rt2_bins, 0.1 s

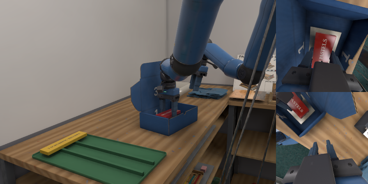R 501 -337 147, 16 15 -98, 90 -44 8, 30. L 505 -136 56, 0 0 -100, -100 -9 0, 55. Base. Camera -187 681 394, 72 -66 -21, -68 -74 -3

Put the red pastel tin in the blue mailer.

0 128 128 128 128 128 128 173 128 128 123 128 128 128 113 128 128 128
